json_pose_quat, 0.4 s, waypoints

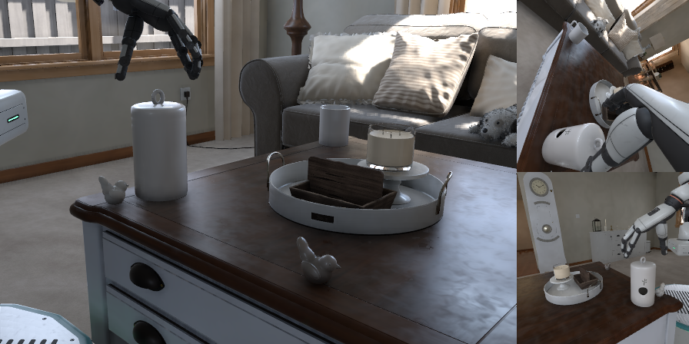R 379 451 274, 9 -33 -94, 97 26 0, 136, tips 21 -16 175, 30 148 177, 6 149 178, -18 150 173, -40 147 146. Camera 575 -824 407, 3 96 -28, 100 -2 1
{"arm": {"position": [0.379, 0.451, 0.274], "rotation": [0.139, 0.601, 0.780, -0.104], "gripper": 0.136, "thumb": [0.021, -0.016, 0.175], "index": [0.030, 0.148, 0.177], "middle": [0.006, 0.149, 0.178], "ring": [-0.018, 0.150, 0.173], "little": [-0.040, 0.147, 0.146]}}

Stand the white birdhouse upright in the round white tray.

{"arm": {"position": [0.377, 0.441, 0.261], "rotation": [0.138, 0.601, 0.780, -0.105], "thumb": [0.021, -0.015, 0.175]}}
